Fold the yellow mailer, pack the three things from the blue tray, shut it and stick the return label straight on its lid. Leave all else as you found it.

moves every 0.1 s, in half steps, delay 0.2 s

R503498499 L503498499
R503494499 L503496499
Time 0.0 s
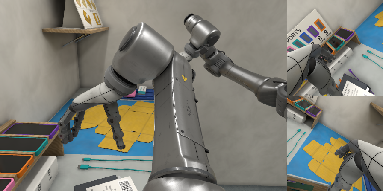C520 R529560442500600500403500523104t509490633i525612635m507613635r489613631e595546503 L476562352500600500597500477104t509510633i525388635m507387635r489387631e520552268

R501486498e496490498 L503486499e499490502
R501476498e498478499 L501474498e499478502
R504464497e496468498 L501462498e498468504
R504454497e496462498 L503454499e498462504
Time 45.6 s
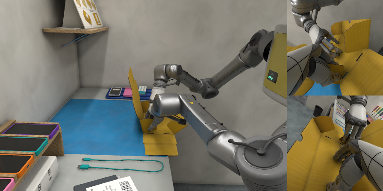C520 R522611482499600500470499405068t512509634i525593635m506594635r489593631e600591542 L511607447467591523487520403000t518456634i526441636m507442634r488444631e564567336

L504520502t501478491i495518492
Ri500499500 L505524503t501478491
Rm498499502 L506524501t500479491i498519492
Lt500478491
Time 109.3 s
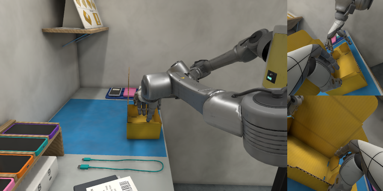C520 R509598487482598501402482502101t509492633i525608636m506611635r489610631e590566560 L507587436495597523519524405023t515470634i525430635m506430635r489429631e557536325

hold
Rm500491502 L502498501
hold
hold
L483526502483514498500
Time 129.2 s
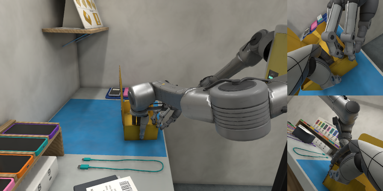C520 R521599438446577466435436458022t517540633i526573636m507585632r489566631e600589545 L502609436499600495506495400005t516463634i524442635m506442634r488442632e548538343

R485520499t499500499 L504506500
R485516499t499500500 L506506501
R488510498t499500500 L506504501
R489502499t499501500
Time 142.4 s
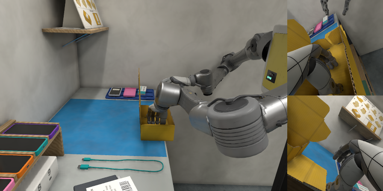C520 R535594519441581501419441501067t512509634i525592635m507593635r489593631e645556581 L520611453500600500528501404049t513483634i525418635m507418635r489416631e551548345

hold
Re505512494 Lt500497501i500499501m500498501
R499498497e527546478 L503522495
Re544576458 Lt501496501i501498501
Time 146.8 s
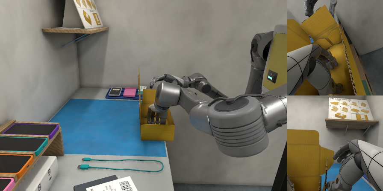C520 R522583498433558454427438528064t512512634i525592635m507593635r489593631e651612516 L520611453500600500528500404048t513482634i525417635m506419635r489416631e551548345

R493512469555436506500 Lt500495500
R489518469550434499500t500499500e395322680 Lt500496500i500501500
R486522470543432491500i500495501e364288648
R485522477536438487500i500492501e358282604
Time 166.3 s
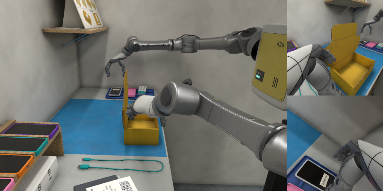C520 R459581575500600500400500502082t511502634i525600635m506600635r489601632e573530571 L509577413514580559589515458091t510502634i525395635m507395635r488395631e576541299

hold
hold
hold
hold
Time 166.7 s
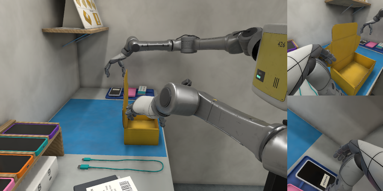C520 R458583574500600500400500502082t511502634i525600635m506600635r489601632e572530571 L508578413515580559589515458091t510502634i525395635m507395635r488395631e576541299

R498526490i500501500
R493554483
R493564483500498500500
R496560487
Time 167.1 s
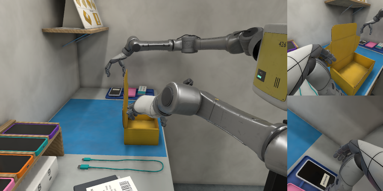C520 R459584574500600500400500502082t511502634i525600635m506600635r489601632e572531570 L509577413514580559589515458091t510502634i525395635m507395635r488395631e576541299

R502562492
R505560496
R503546499
R503532499
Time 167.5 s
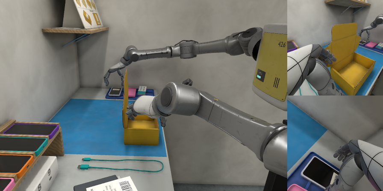C520 R457599571500600500400500501083t511502634i525601635m506600635r489601632e570539567 L508577413514580559589515458091t510502634i525395635m507395635r488395631e576541299

R503524499
R502520496
R504510497
hold
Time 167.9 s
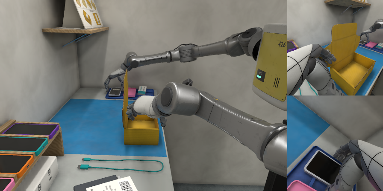C520 R457607571500600500400500501083t511502634i525601635m506600635r489601632e570543565 L508577413514580559589515458091t510502634i525395635m507395635r488395631e576541299

Rm501501501
R503504499
Rt500501500i500498500m501498501r500499500
Rt501504500i500495500m500494501r500495500
Rt501508500i500492500m500491501r500492500
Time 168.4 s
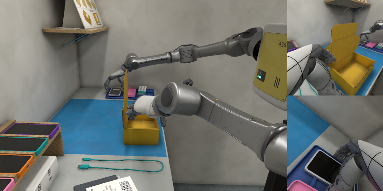C520 R457608571499600500400499501083t511502634i525601635m506600635r489601632e570544565 L509577413514580559589515458091t510502634i525395635m507395635r488395631e576541299

Rt502510500i500490500m500488500r500490500
Rt500499500i500490500m500488500r500490500
Rt500501500i500499500m500501500r500499500
Rt501515500i499497500m500501500r500499500
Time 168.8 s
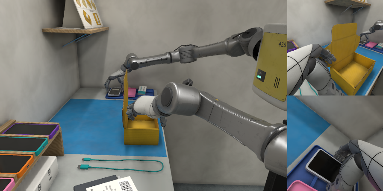C520 R457609571499600500400499501069t512507634i525592635m506592635r489592632e570544565 L508577413514580559589515458091t510502634i525395635m507395635r488395631e576541299

Rt502529498i499493500m500499500r500499500
Rt503535495i499485499m500492499r500497500
Rt502531496i499483499m500491499
Rt502531495i499481498m500489498
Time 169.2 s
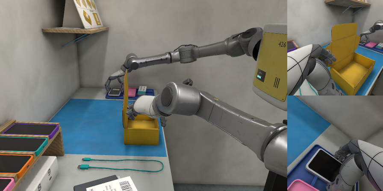C520 R457609571500600500400500501067t512509634i525593636m506593635r489592632e570544565 L509577413514580559589515458091t510502634i525395635m507395635r488395631e576541299

Rt502531495
Rt502531495
Rt502532495
R503494499t502532495
R503482499t502532495
R503460499t502532495
R504424497t502532495
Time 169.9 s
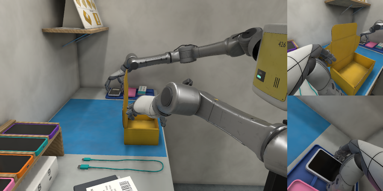C520 R457609571500600500400500501066t512510634i525592635m506592635r489592632e570544565 L508577413514580559589515458091t510502634i525395635m507395635r488395631e576541299

R509396487t502532495e505448521
R531404458t502532495
R555430425t502532495
R570456399t502532495
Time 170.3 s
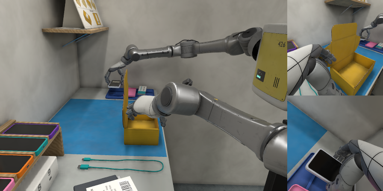C520 R458592569500600500400500501066t512510634i525592635m506592635r489592632e572537568 L508577413515580559589515458091t510502634i525395635m507395635r488395631e576541299

R581470384498498499500t502532495
R584484386t502532495
R584494395499498497500t502532495
R587500398t502532495
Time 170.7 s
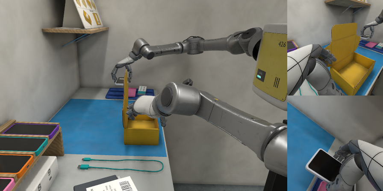C520 R473584548499600501400499501066t512510634i525592635m506592635r489592632e583532577 L509577413515579559589515458091t510502634i525395635m507395635r488395631e576541299

R589500398t502532495e514504507
R590500396t502532495
R588500395499498497500t502532495
R578500394t501532495
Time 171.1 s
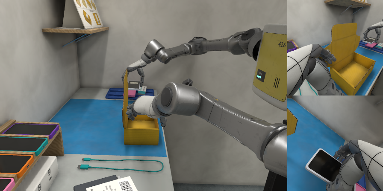C520 R492584526499600501400499501066t512510634i525592635m506592635r489592632e589533580 L509577413515580559589515458091t510502634i525395635m507395635r488395631e576541299

R564500394t501532495
R547500392t501532495
R530500390498498499500t501532495
R516500382t501532495e421544430
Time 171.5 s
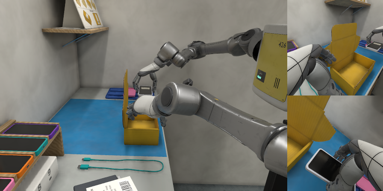C520 R507584504499600501400499500066t512509634i525592635m506592635r489592632e586539577 L509577413514580559589515458091t510502634i525395635m507395635r488395631e576541299

R504500376t501532495e410540413
R493502375t501532495e410538399
R486506375t501532495e417536391
R480518377t501532495e428534391
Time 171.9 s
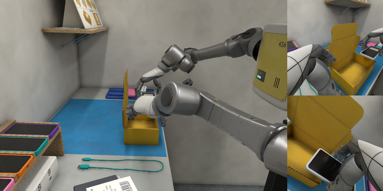C520 R509585478500600500400500499066t512509634i525592635m506592635r489592632e570549563 L508577413514580559589515458091t510502634i525395635m507395635r488395631e576541299

R477538389t501532495e446534395
R480572426t501532495e480542431
R484596467t501532495e509548466
R492586494t501532495
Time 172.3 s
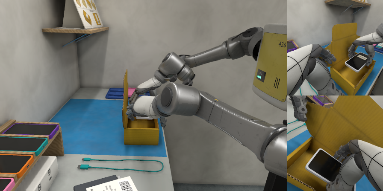C520 R504592453500600501400500499066t512510634i525592635m506592635r489592632e554557540 L508577412514579559589515458091t510502634i525395635m507395635r488395631e576541299

R500562504t501532495
R504540505t501532495
R503524504t501532495
R501510503500500500500t501532495
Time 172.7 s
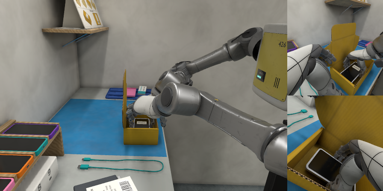C520 R502609451500600500400500499066t512509634i525592635m506592635r489592632e557565535 L509577413514579559589515458091t510502634i525395635m507395635r488395631e576541299

Rt501532495
Rt501532495
Rt501532495
Rt501532495
R502500501t501532495e521538486
Rt501532495e543578468
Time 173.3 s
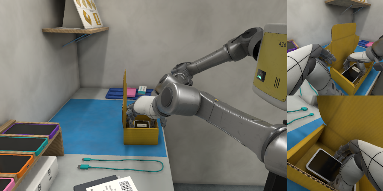C520 R502611451500600500400500499066t512509634i525592635m507592635r489592632e558567535 L509577412514579559589515458091t510502634i525395635m507395635r488395631e576541299

Rt501532495m500490499e555592454
R502500501500500500500t501532495e557590442
Rt501532495e559582434
Rt501532495e558576427
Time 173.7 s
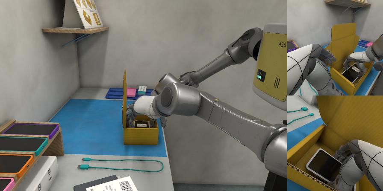C520 R502611451500600500400500499066t512509634i525592635m507592635r489592632e566580529 L509577412514579559589515458091t510502634i525395635m507395635r488395631e576541299

Rt501532495e556566419
R504500502t501532495e543546434
Rt501532495e519520467
Rt501532495
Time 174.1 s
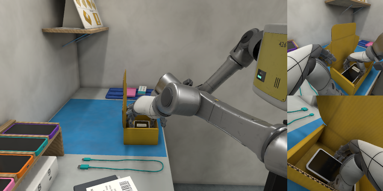C520 R502611450500600500400500499066t512509634i525592635m506592635r489592632e578596514 L509577412514579559589515458091t510502634i525395635m507395635r488395631e576541299

R501500503t501532495
Rt501532495
R502498501500500500500t501532495
Rt501532495
Rt501532495
Rt501532495
Rt501532495
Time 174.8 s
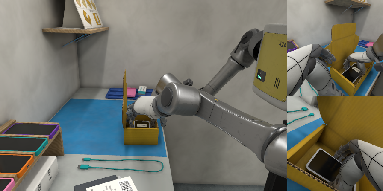C520 R502611450500600500400500499066t512509634i525592635m507592635r489592632e581599510 L509577412514579559589515458091t510502634i525395635m507395635r488395631e576541299

Rt501532495
Rt501532495
Rt501532495
Rt501532495
Rt500516499i499491500m500495500r500498500
Rt500501500i500499500m500499500r500499500
Rt500499500i500501500m500501500r500501500
hold
Rt500501500i500501500m500502500r500502500
Rt500501500i500501500m500502500r500502500
Rt499496500i500505500m500506500r500505500
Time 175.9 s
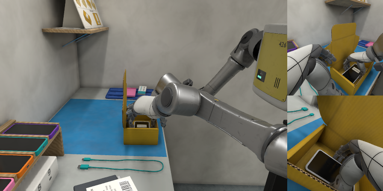C520 R502611450500600500400500499070t511507634i525593635m507593635r489593632e581599510 L508577412514579559589515458091t510502634i525395635m507395635r488395631e576541299

Rt499495500i500505500m500507500
Ri500503500m500507500
Rm500507500
Rm500507500
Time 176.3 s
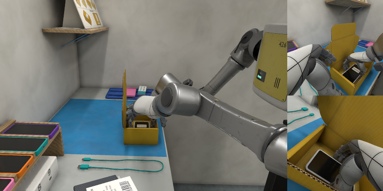C520 R502611450500600500400500499075t511505634i525598636m507596635r489598632e581599510 L509577412514579559589515458091t510502634i525395635m507395635r488395631e576541299

Rt499496499
R501480503m500506500
R501448503t499497499m500501500
R504416509t500503500i499497500m500497499r500496500
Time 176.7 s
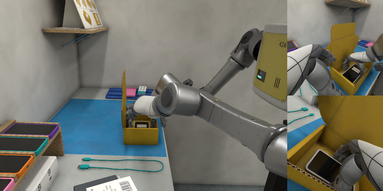C520 R502610450500600500400500499077t511506634i525598636m507599636r489598632e581599510 L509577412514579559589515458091t510502634i525395635m507395635r488395631e576541299

R509394518501496498500t500508500i499495500m500495499r500500499
R515402549t500508500m500497500r500501500
R524432593t499497500i500503500m500501501e496484556
R525460626r500501500e520494583
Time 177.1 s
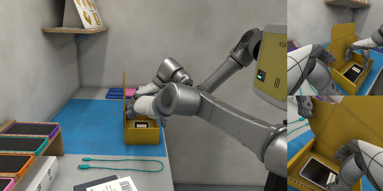C520 R503592453500600500400500497070t512509634i525594635m507596635r489597631e574595508 L509577412514579559589515458091t510502634i525395635m507395635r488395631e576541299

R520480634e535498588
R512490633
R506494632
R501498633
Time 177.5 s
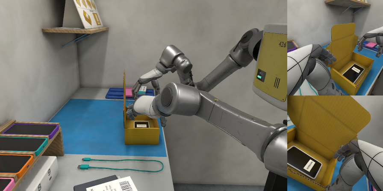C520 R507585479500600500400500497077t511505634i525598636m507598636r489598631e578593523 L509577413514579559589515458091t510502634i525395635m507395635r488395631e576541299

R499498632500504500500
R496498633
R494498632502506501500
R493498631502506501500
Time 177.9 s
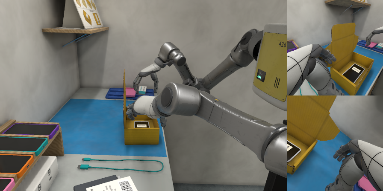C520 R507584507500600499400500498077t511505634i525598636m507598636r489598631e588591540 L508577413514579559589515458091t510502634i525395635m507395635r488395631e576541299

R491500630502506501500
R492500629502506501500
R493498627502506501500
R492506624502506501500
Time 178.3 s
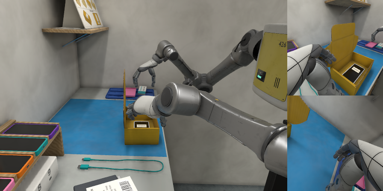C520 R505585536501600500400501502077t511505634i525598636m507598636r489598631e597587553 L509577413514579559589515458091t510502634i525395635m507395635r488395631e576541299

R492518620501506503500
R495538619
R494556616502504501500
R497552589502504501500
